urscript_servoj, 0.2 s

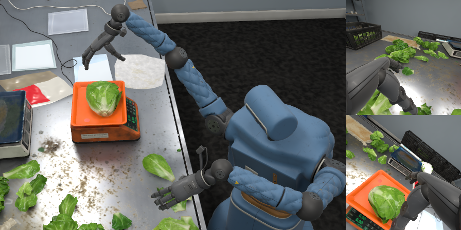R joints 28 133 6 37 115 -102 2, 395 -690 313, -7 17 -98, 72 -67 -17, 96, tips 17 -29 114, 31 121 114, 6 122 115, -20 122 112. L joints 134 7 -83 78 88 -56 84, 647 -167 147, -16 -64 -75, -98 17 7, 96, tips 17 13 122, 29 -107 123, 6 -107 124, -18 -107 121. Torso joints 64. Camera 1542 451 1382, -63 -44 -64, -60 80 4
servoj([0.4843, 2.3159, 0.1111, 0.6384, 2.0153, -1.7793, 0.0300]) # right
rq_move(0) # right
set_thumb([0.017, -0.029, 0.114]) # right
set_index([0.031, 0.121, 0.114]) # right
set_middle([0.006, 0.122, 0.115]) # right
set_ring([-0.020, 0.122, 0.112]) # right
servoj([2.3325, 0.1185, -1.4543, 1.3645, 1.5427, -0.9780, 1.4700]) # left
rq_move(0) # left
set_thumb([0.017, 0.013, 0.122]) # left
set_index([0.029, -0.107, 0.123]) # left
set_middle([0.006, -0.107, 0.124]) # left
set_ring([-0.018, -0.107, 0.121]) # left
set_torso([0.064])

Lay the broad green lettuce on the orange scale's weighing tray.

servoj([0.5346, 2.3203, 0.1029, 0.6886, 2.0049, -1.7848, 0.0557]) # right
set_index([0.030, 0.122, 0.113]) # right
set_ring([-0.020, 0.122, 0.111]) # right
servoj([2.3324, 0.1175, -1.4547, 1.3633, 1.5424, -0.9781, 1.4699]) # left
